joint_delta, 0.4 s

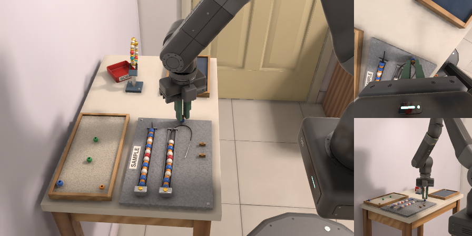R joints 9 45 100 0 36 51, 480 -135 29, 0 0 -100, -87 -50 0, 11. Torso joints 484. Base. Camera 443 575 637, 6 -75 -66, -100 -7 0

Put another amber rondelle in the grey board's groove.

R503504500509494489509
